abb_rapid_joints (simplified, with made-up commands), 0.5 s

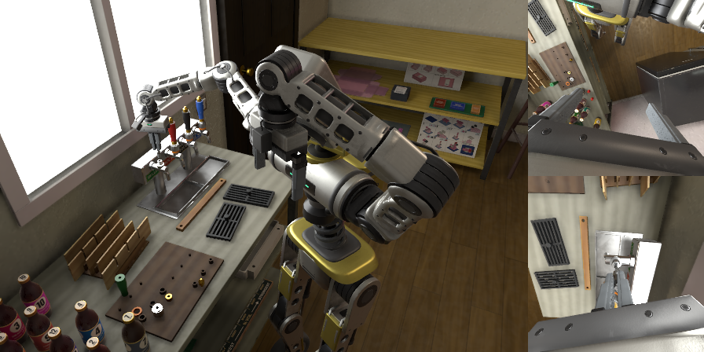R joints 33 109 -55 74 -69 75 -79, 243 -676 280, 0 0 -100, 73 -68 0, 7. L joints 154 32 -99 89 -33 115 -114, 280 136 643, 0 0 -100, 0 100 0, 110. Torso joints 487. Base. Camera 665 661 1124, -45 -67 -59, -82 57 -1
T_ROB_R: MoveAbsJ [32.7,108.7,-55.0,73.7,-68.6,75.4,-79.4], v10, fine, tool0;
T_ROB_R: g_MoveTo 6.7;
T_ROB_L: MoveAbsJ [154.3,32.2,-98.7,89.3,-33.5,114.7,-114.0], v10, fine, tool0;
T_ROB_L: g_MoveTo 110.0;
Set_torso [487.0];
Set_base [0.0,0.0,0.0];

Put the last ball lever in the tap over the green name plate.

T_ROB_R: MoveAbsJ [32.6,108.3,-56.1,74.6,-68.5,73.7,-78.7], v30, fine, tool0;
T_ROB_R: g_MoveTo 0.2;
